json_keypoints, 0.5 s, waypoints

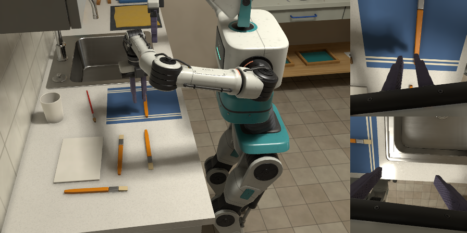R 387 -332 193, 0 0 -100, 0 -100 0, 128. L 451 6 72, 0 0 -100, -96 -27 0, 26. Base. Camera 354 1241 923, -3 -79 -61, -100 4 0
{"right": {"points": [387.5, -332.3, 312.7, 387.5, -258.2, 192.7, 387.5, -406.2, 192.6]}, "left": {"points": [450.5, 6.0, 191.8, 428.7, -0.8, 71.8, 473.2, 11.9, 71.9]}, "base": [0.0, 0.0, 0.000]}

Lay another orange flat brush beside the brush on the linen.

{"right": {"points": [387.4, -332.3, 312.9, 387.4, -258.2, 192.9, 387.4, -406.2, 192.9]}, "left": {"points": [496.2, 150.3, 189.5, 477.6, 133.4, 69.6, 513.9, 166.8, 69.4]}, "base": [-0.2, 0.0, 0.000]}
